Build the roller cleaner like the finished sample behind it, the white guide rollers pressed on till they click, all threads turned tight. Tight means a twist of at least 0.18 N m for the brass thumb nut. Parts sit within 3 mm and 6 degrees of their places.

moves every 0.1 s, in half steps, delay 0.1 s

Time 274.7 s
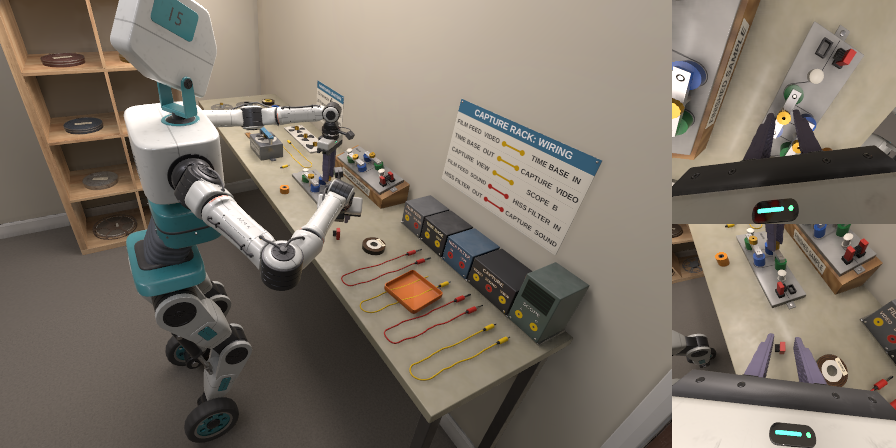C535 R518681522504575565600500494037e484636409 L508687601499600499458499409034e434631608

hold
hold
hold
L500500500500508500500
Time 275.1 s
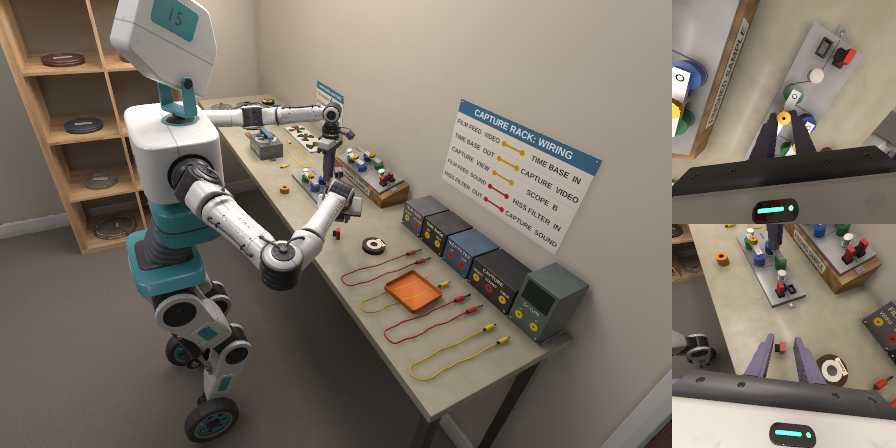C535 R518681521504575565600500494037e484636409 L508687601499600499457499410025e435631608

L500500500500542500500
L500500500500578498500
L500500500500594498500e499490506
L500500500500598498500
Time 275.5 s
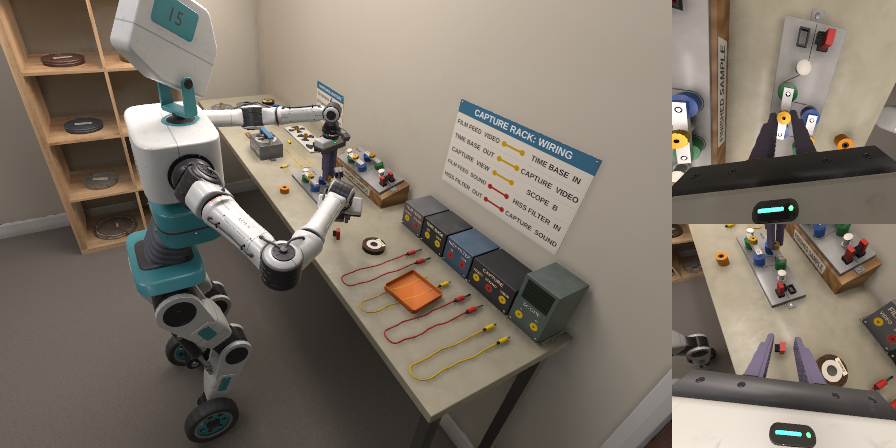C535 R518681522504575565600500494037e484636409 L508687601499600499415499447025e434630608

L500500500500598500500
L500500500500598500500
L500500500500600498500
L500500500500600498500
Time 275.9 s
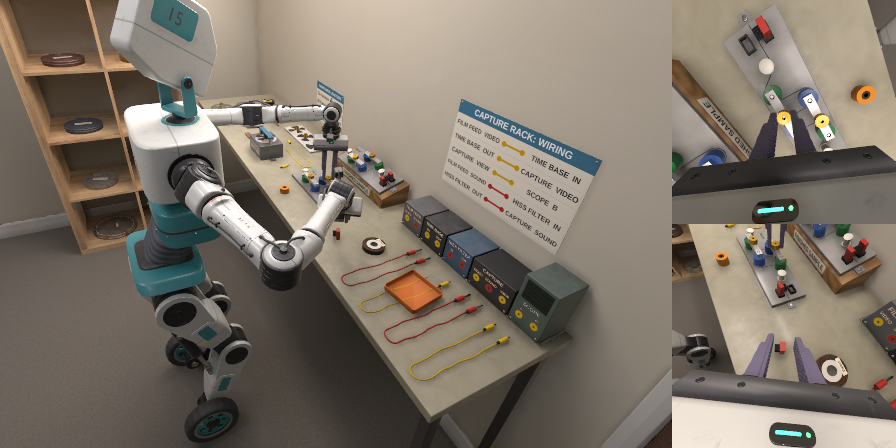C535 R518681521504575565600500494037e484636409 L508687601499600499400499509025e434630608

L500498500500598500500
L500498500500598500500e496490503
L498498500500598500500
L498498500500598500500
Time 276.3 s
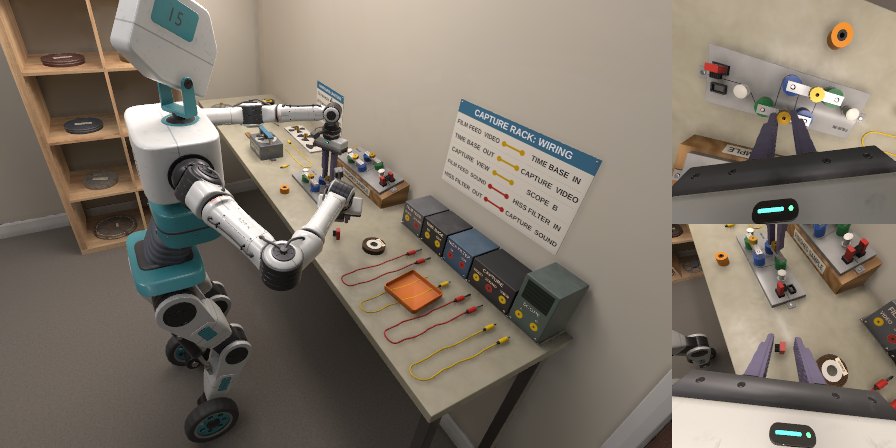C535 R518681521504575565600500494037e484636409 L508687601499600500440500580025e434628609

L498498500500598500500
L498498500498598500500
L498498500498600500500
L498498500500596500500e495490505
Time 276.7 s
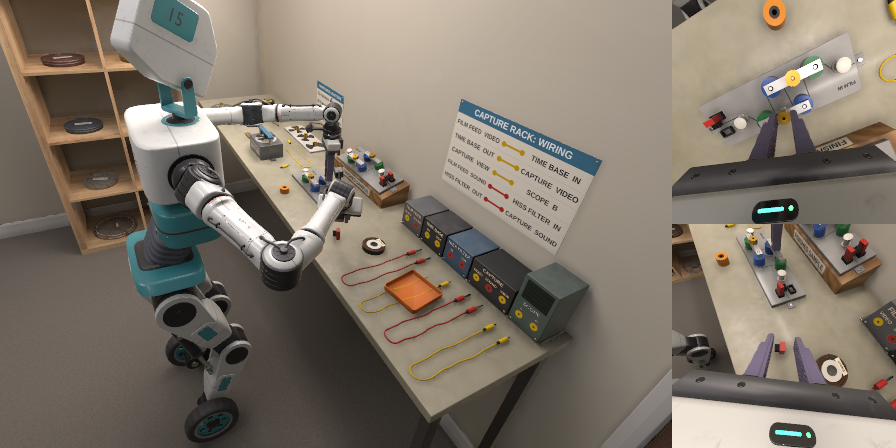C535 R518681521504575565600500494037e484636409 L508687601499600499498501600026e434628608

L498500500500576498500
L500500502500552500500
L500500500500534500500
L500500500500524500500
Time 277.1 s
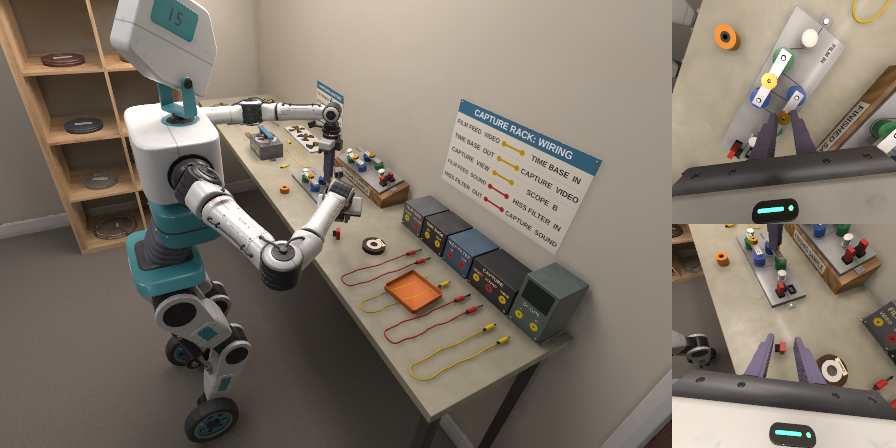C535 R518681521504575565600500494037e484636409 L508687601499600499539501592025e434627609

hold
L500500500500506500500
hold
hold
hold
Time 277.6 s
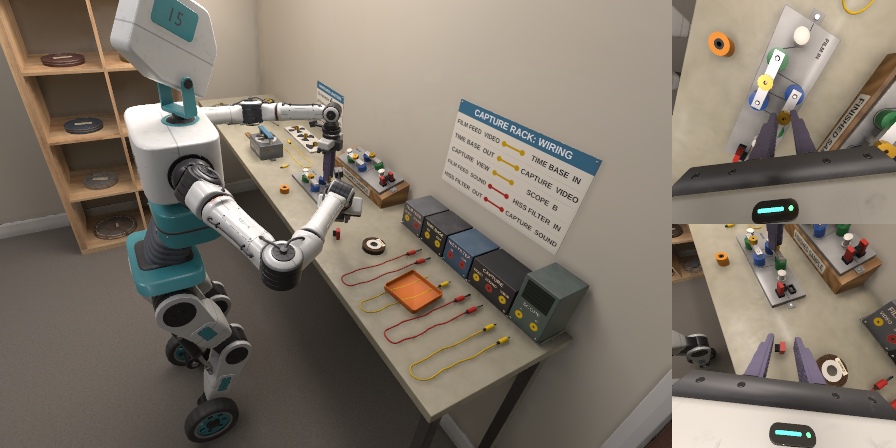C535 R518681521504575565600500494037e484636409 L508687601499600499544501590025e434627609

hold
hold
L500502500
hold
hold
L500502500500502500510
L500502500500502500509
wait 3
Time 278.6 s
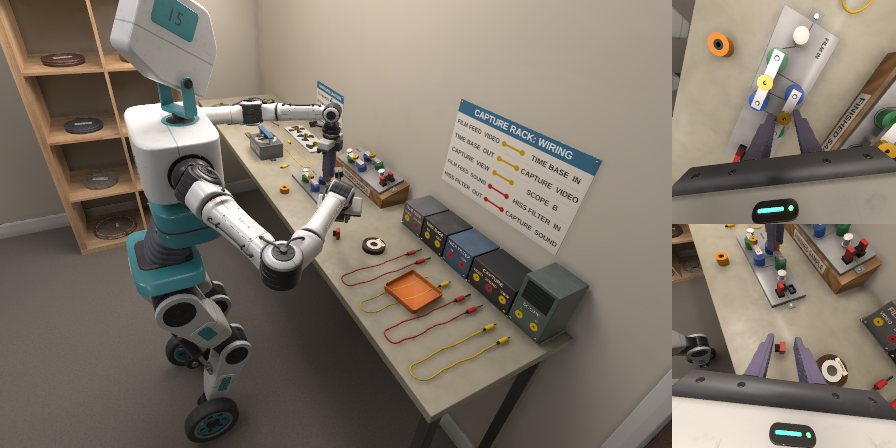C535 R518681522504575565600500494037e484636409 L508687601499600499545501589034e434627609

hold
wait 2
L500498500500458500500
L500498500500418500500
L500500500500404500500
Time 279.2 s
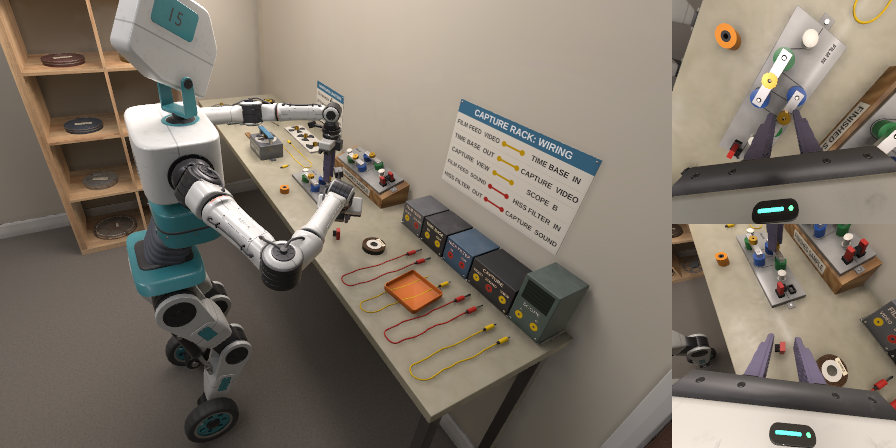C535 R518681522504575565600500494037e484636409 L508687601500600499516501599034e434628609

L500502500500402502500
L500502500500402502500e500498498
L500500500502402500500
L500498500502402500500
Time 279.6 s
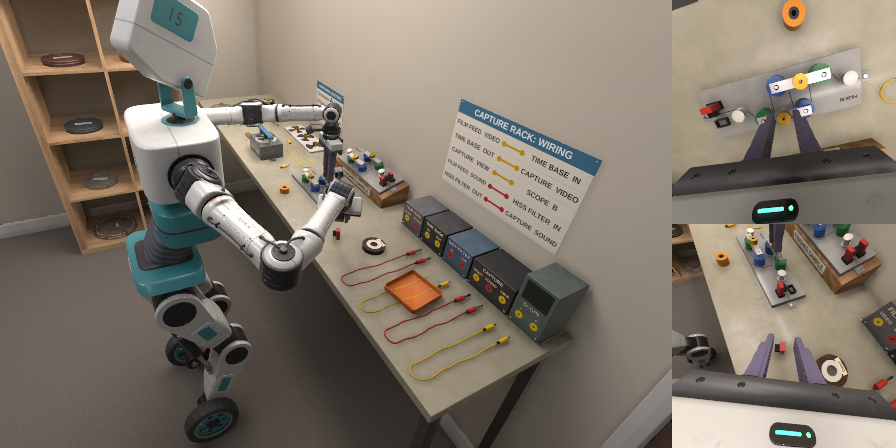C535 R518681521504575565600500494037e484636409 L508687601500600500439500579034e434628609

L500500500500402500500
L500502500498402500500
L500500500500402500500
L500500500500400502500e500496498
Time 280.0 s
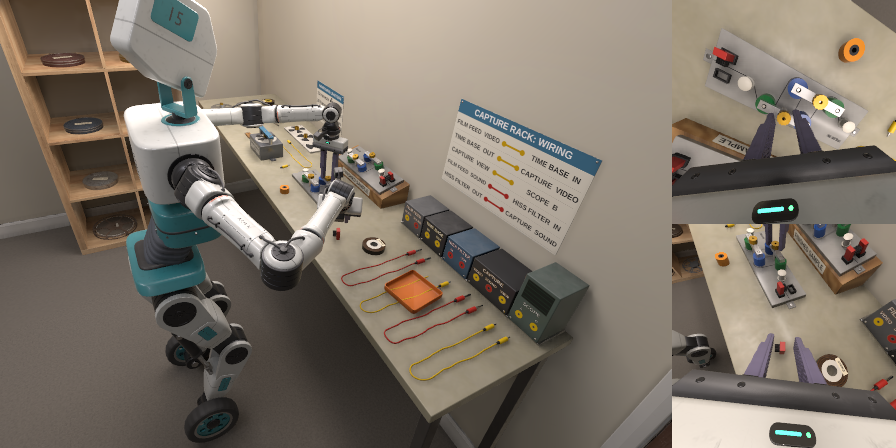C535 R518681522504575565600500494037e484636409 L508687601500600499401500517034e434630609

L500500500500402500500
L500500500500402500500
L500500500500402500500
L500500500500402500500
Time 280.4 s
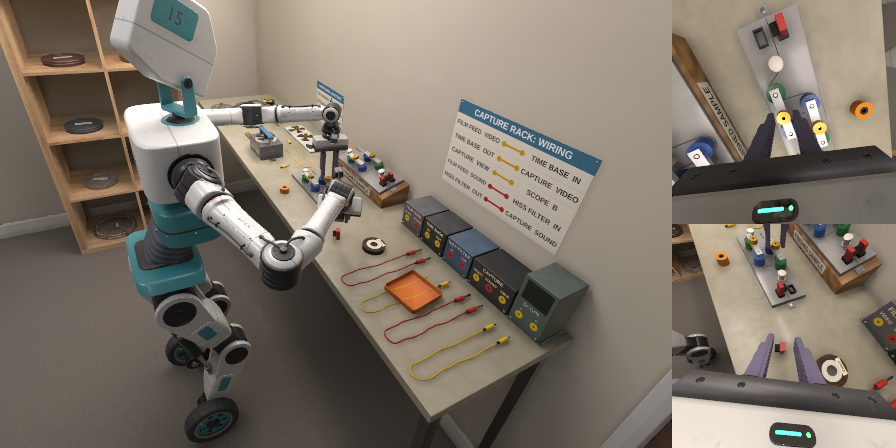C535 R518681522504575565600500494037e484636409 L508687601500600499411499454034e434630609

L500500500500408502500
L500500500500442502500
L500500500500480500500
hold
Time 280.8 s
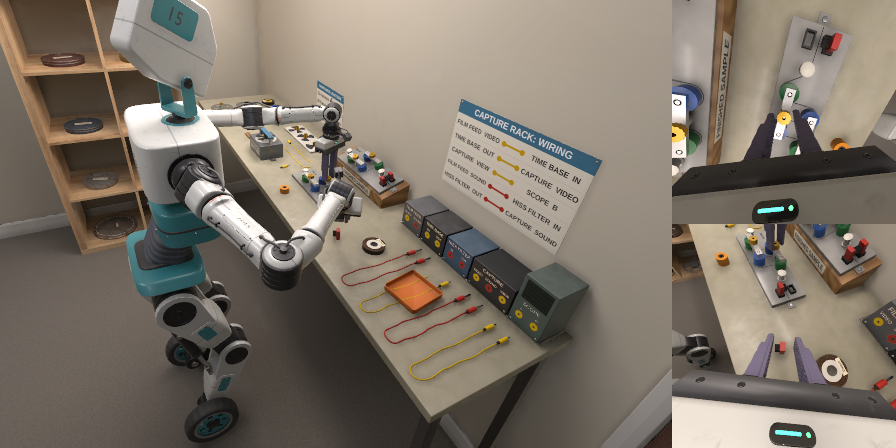C535 R518681521504575565600500494037e484636409 L508687601499600499439499421034e435631608

hold
R501508508500492500500
R503518516500484500500
R501532516500482500500
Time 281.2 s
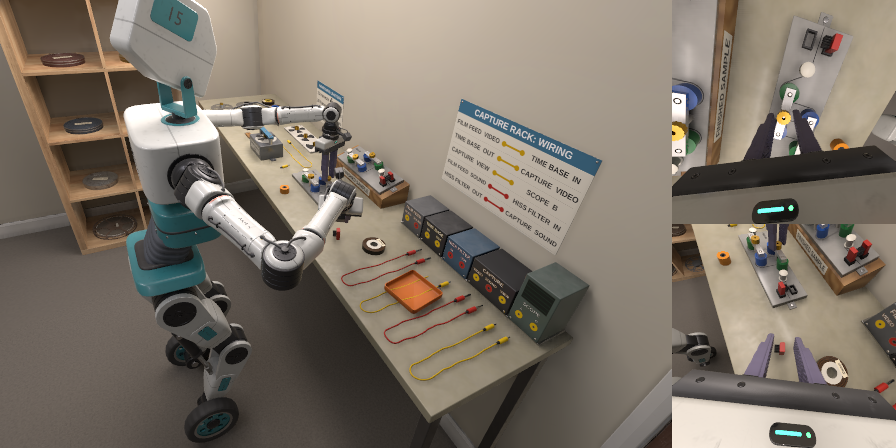C535 R518683524499575566600500501037e486638412 L508687601499600499439499421034e434631608

R500542510500486500500
R499544506500492500500
R500538502
R502520500
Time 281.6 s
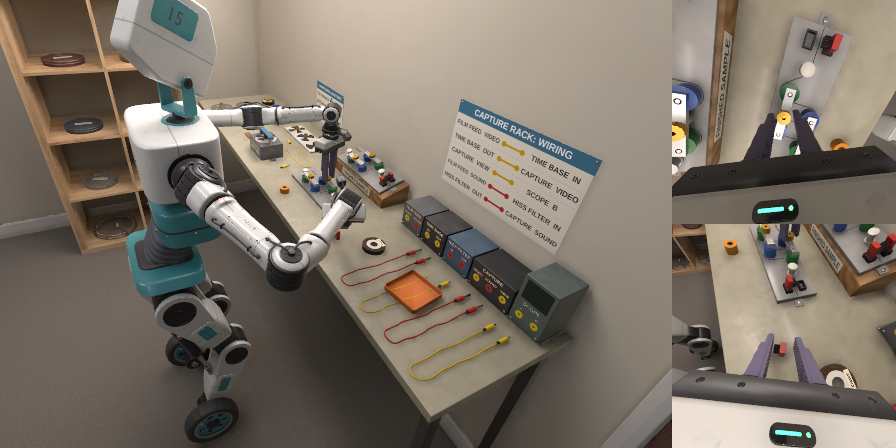C535 R518692525495575565600500507037e487642414 L508687601499600499439499421034e434631608

R500506500
R500500500
R500500500500500500463
hold
hold
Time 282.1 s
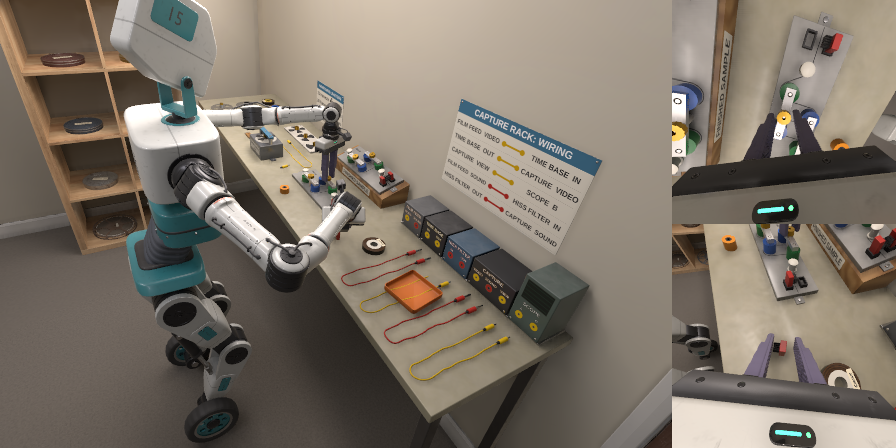C535 R518692525496575566600500506027e487642414 L508687601499600499439499421034e434631608

hold
hold
hold
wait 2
R501476506500498500500 L498474500500500498500
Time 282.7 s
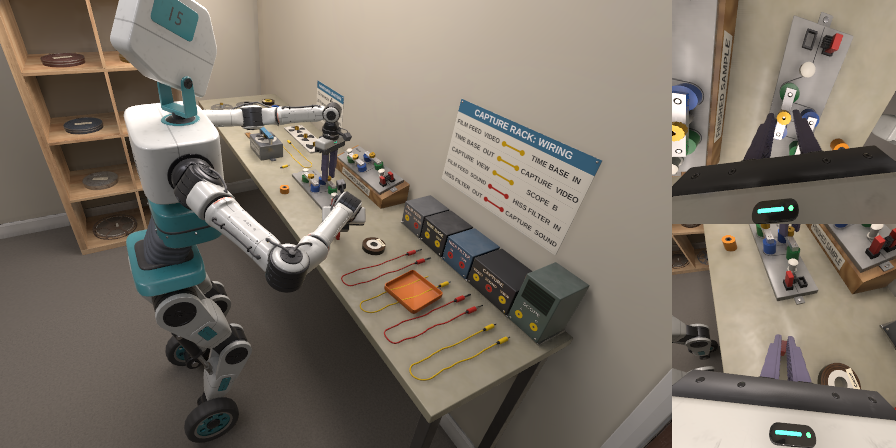C535 R518692525496575565600500507011e487642414 L508687601499600499439499421034e434631608

R501454520500494500500 L496450501497498494500
R504450548500488500500 L492450501490496485500e467494546
R506456574500480500500 L486466502482496477500e446512569
R506460588500476500500 L483474505479496473500
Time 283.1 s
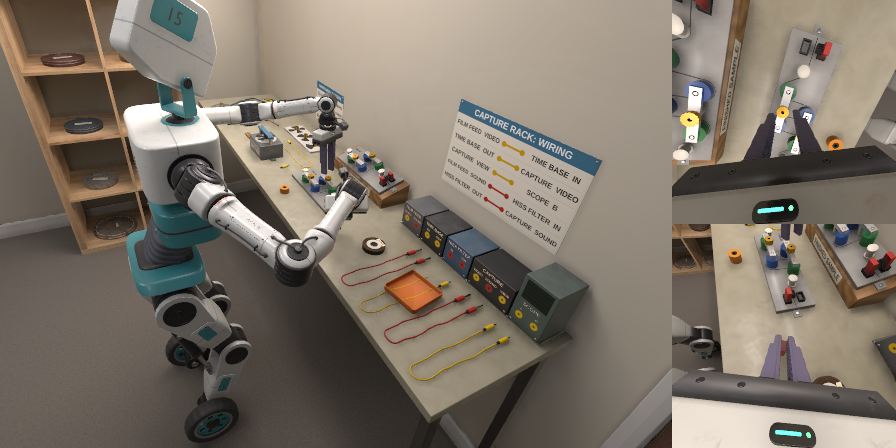C535 R519682534490575565599500516011e493643424 L506678601510599493440500420034e428631617

R506462590500478500500 L480478503478496473500
R508466590500478498500 L480480501478496473500
R508470590500476498500 L482482503479496473500
R507482592502476500500 L482480503479496473500
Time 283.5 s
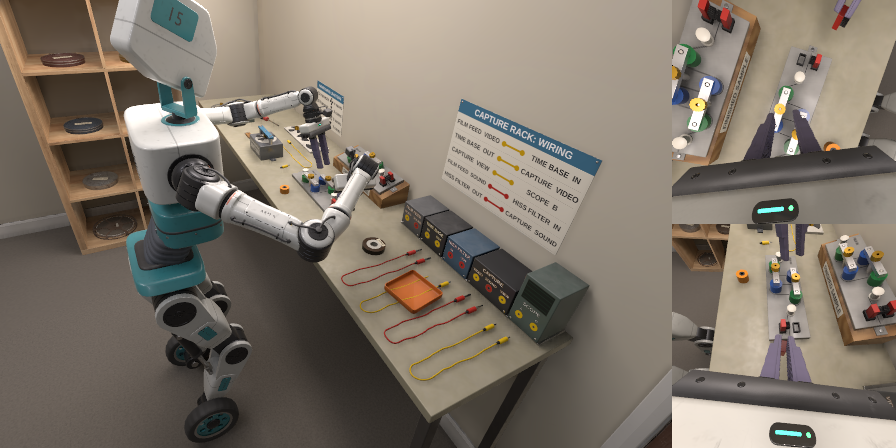C535 R521674556476575561593501536011e502643448 L502672602534591477443500418034e413638629

R508498590502476500500 L480480503479496473500
R508524574500482498500 L480478503481496473500
R506544552500488498500 L482478503481496471500
R504548526 L482478503481498471500
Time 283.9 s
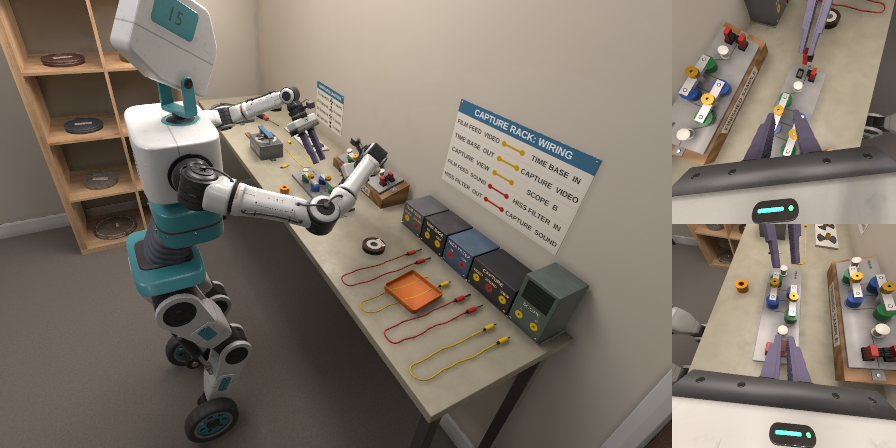C535 R522679570469576558588501547011e503642469 L498668603551580468446500416034e396646636

R503540508 L482478503481498473500
R502522500 L482478503482496475500
R502508500500500500500 L483480505484496476500
L486484504489498482500
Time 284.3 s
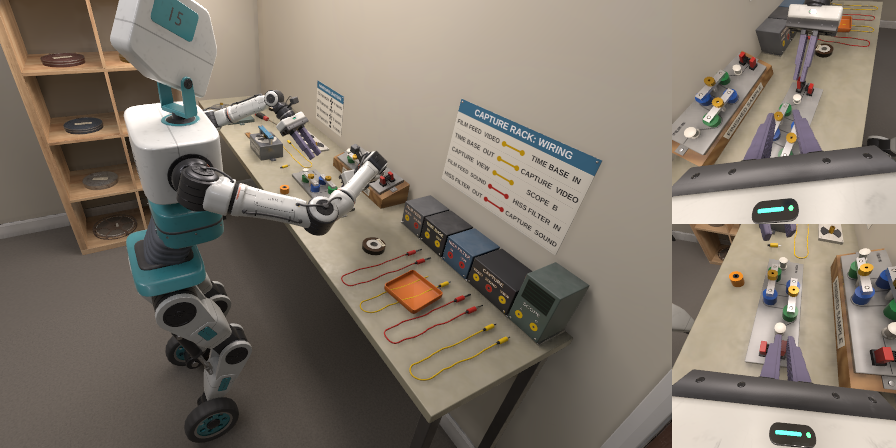C535 R522684571469575558588500548011e502644470 L494663604566563460448500414034e381652638

L490488504492498487500
L496494501495500493500
hold
hold
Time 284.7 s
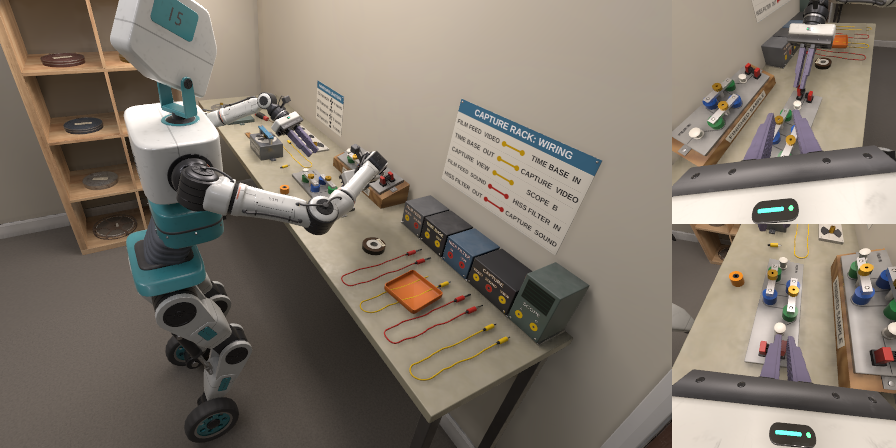C535 R522684571469575558588500548011e502644470 L493662604571557458449500414034e377653638

hold
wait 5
R498502500
R498506500
R500510498
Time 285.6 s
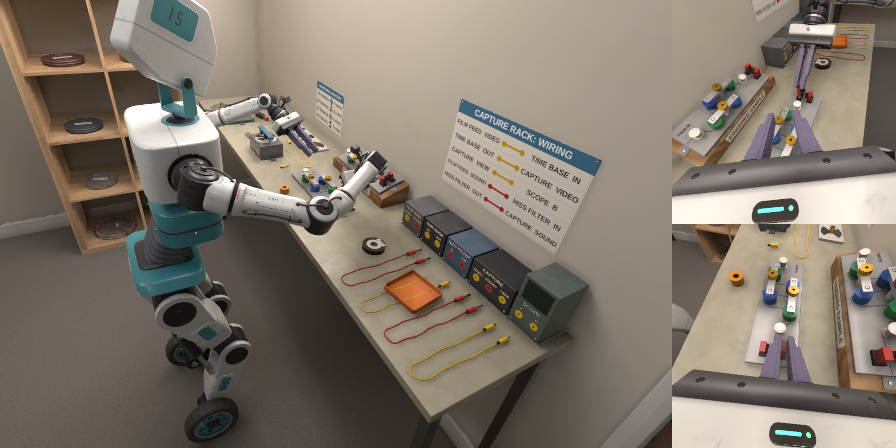C535 R522685571469575558588500548011e502644470 L493662604570557458449500414034e377653638

R500512498502500500500
R500512500
R500510500
R500510500
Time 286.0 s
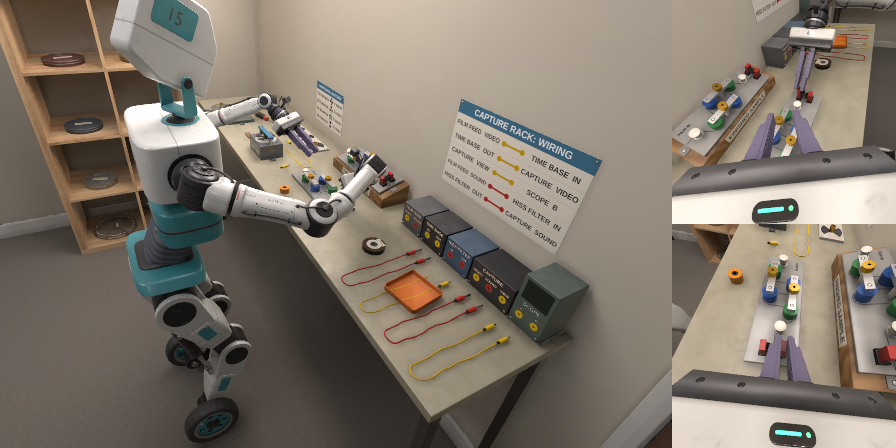C535 R522687571469575559588499548011e502646469 L493662604570557458449500414034e377653638

R500510500
R500508500
hold
hold
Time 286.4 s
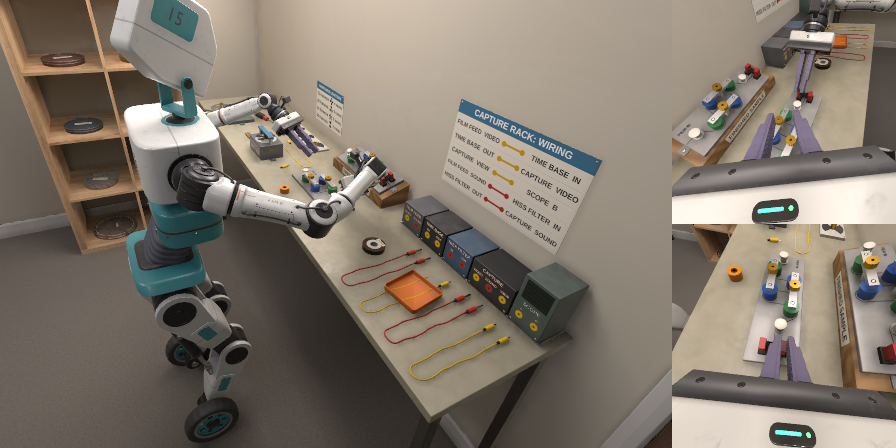C535 R522688571469575558588500548011e502646470 L493662604570557458449500414034e377653638

R500500500500500500510
R500500500500500500508
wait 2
R498496500500500500540
R497472494500500500540
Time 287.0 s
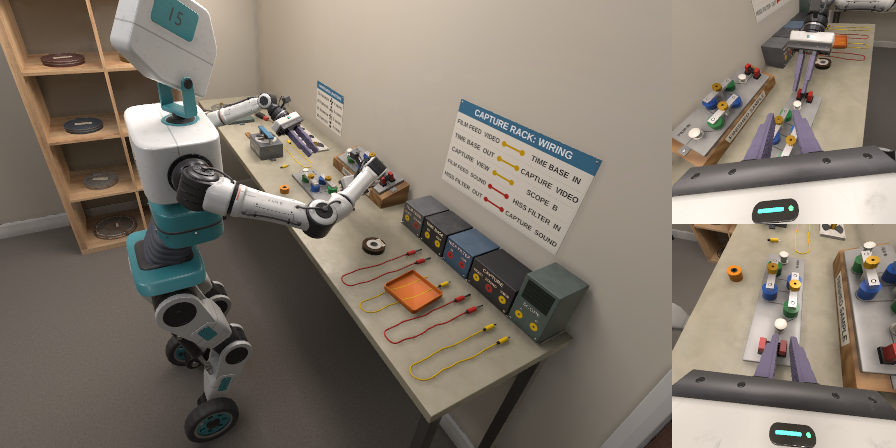C535 R522688571469575558588500548019e502646469 L493662604570557458449500414034e377653638

R495446483500500500540
R486438452500500500540
R476444423498500500540
R469448410500500502538
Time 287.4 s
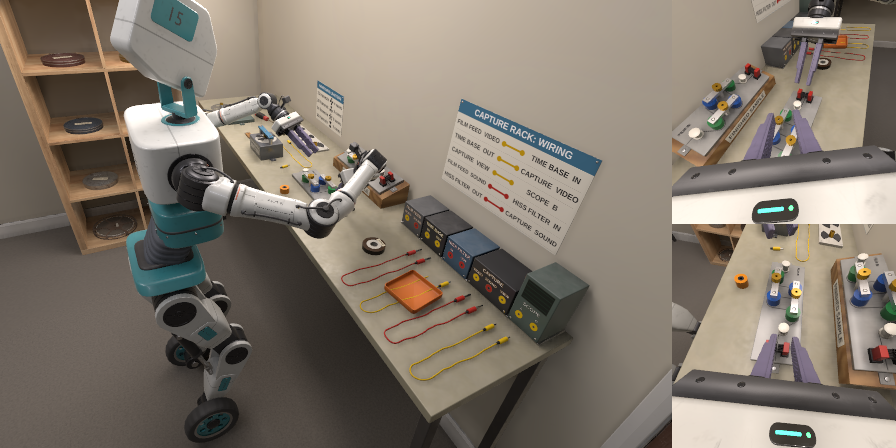C535 R519676561469575558588499547058e503643459 L493662604570557458449500414034e377653638

R469448406
R469450406
R469450406
R469454410
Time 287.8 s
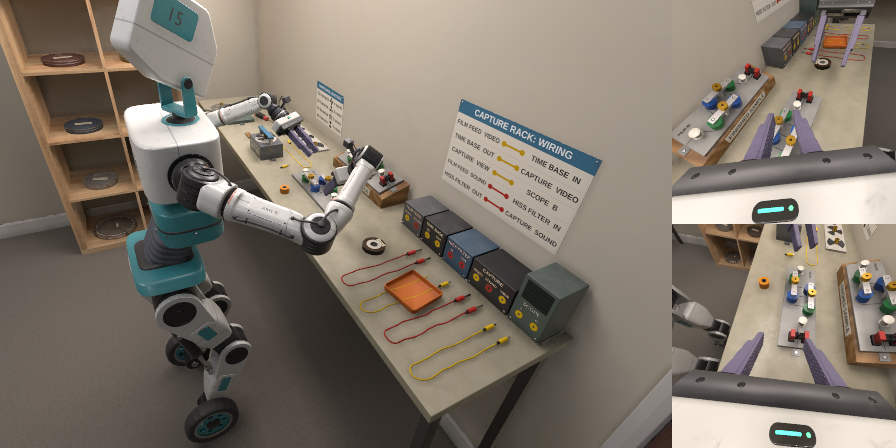C535 R513665541470575559588499547075e500640439 L493662604570557458449500414034e377653638

R470458416
R477466435
R485476456
R492488477e493486483
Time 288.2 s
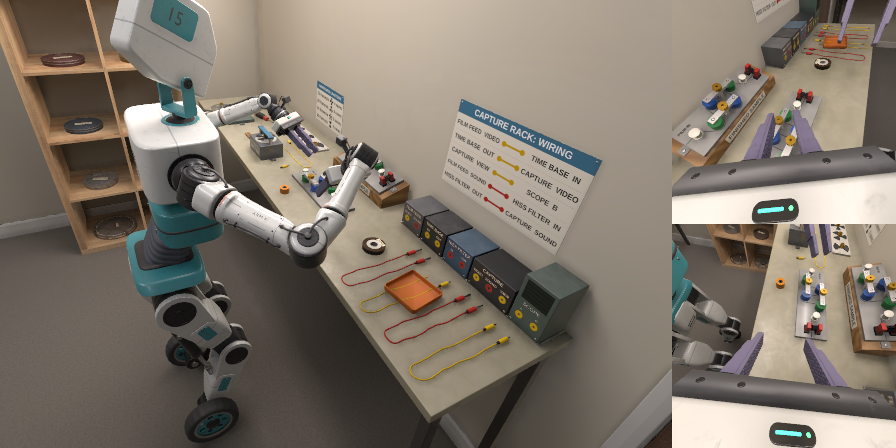C535 R508658527469575559588499547075e496636426 L493662604570557458449500414034e377653638

hold
hold
hold
hold
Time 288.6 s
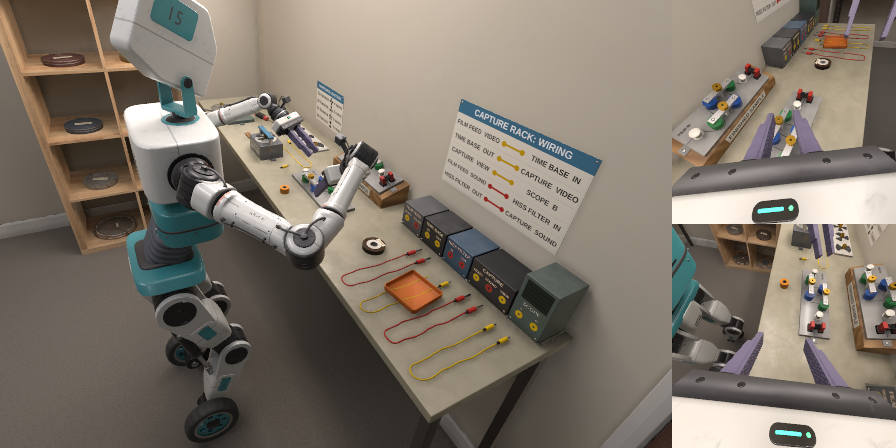C535 R508657526469575558588500547075e496635425 L493662604570557458449500414034e377653638

hold
hold
hold
hold
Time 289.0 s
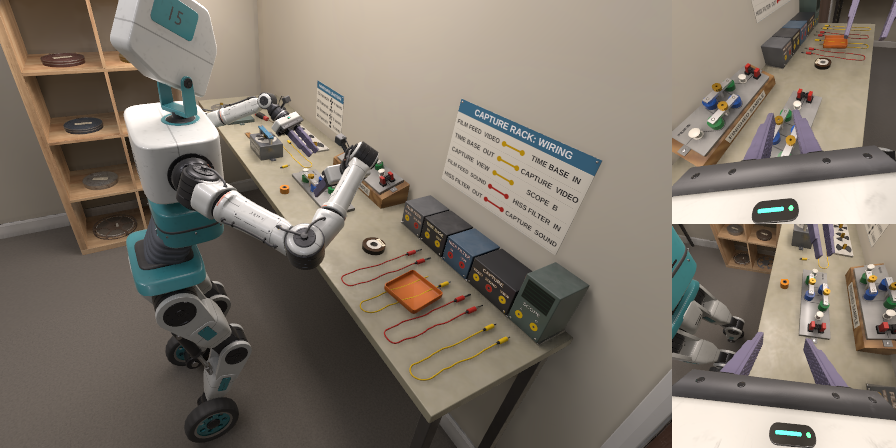C535 R508657526468575558588500548075e496635425 L493662604570557458449500414034e377653638

hold
hold
hold
hold
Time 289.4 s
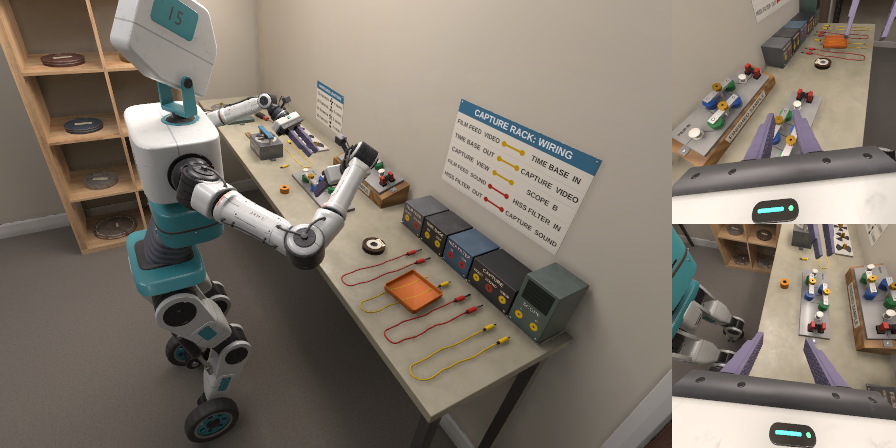C535 R508657526468575558588500548075e496635425 L493662604570557458449500414034e377653638

done
